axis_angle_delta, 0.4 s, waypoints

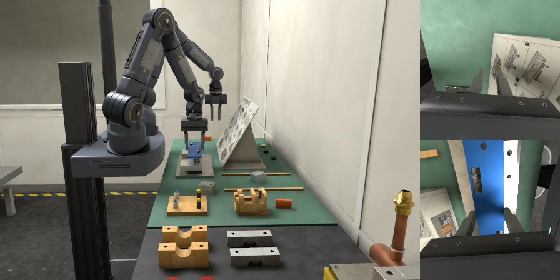R 311 -3 88, 0 0 -100, -100 0 0, 56. L 418 297 161, 0 0 -100, 100 -1 0, 25. Base. Camera 317 -1365 449, 4 97 -24, 100 -4 0

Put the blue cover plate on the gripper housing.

right position: 0.0 0.0 -0.9; gripper: 4.6
left position: 0.0 0.0 0.0; rotation: 1.00 0.08 -0.03 0.1
base: 0.0 0.0 0.0
